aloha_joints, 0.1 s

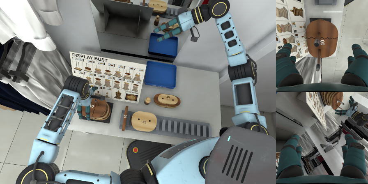R joints 85 32 -46 75 101 -85 -73, 585 -84 475, 23 74 -64, -52 65 56, 112, tips 19 -66 131, 19 66 131, -19 66 131, -19 -66 131. L joints 112 66 -112 105 98 -86 9, 462 314 240, 0 0 -100, -87 49 0, 112, tips 18 80 123, 19 -80 122, -19 -79 123, -19 79 123. Torso joints 730. Base. Camera 203 226 1006, 28 -20 -94, -35 -93 9
[1.952, 1.147, -1.953, 1.836, 1.708, -1.501, 0.149, 1.00, 0.018, 0.080, 0.123, 0.019, -0.080, 0.122, -0.019, -0.079, 0.123, -0.019, 0.079, 0.123, 1.486, 0.565, -0.810, 1.310, 1.754, -1.475, -1.266, 1.00, 0.019, -0.066, 0.131, 0.019, 0.066, 0.131, -0.019, 0.066, 0.131, -0.019, -0.066, 0.131, 0.730, 0.000, 0.000, 0.000]

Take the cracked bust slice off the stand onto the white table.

[1.846, 1.146, -1.992, 1.841, 1.631, -1.375, 0.159, 1.00, 0.018, 0.080, 0.123, 0.019, -0.080, 0.122, -0.019, -0.079, 0.123, -0.019, 0.079, 0.123, 1.486, 0.566, -0.810, 1.312, 1.754, -1.474, -1.266, 1.00, 0.019, -0.066, 0.131, 0.019, 0.066, 0.131, -0.019, 0.066, 0.131, -0.019, -0.066, 0.131, 0.730, 0.000, 0.000, 0.000]
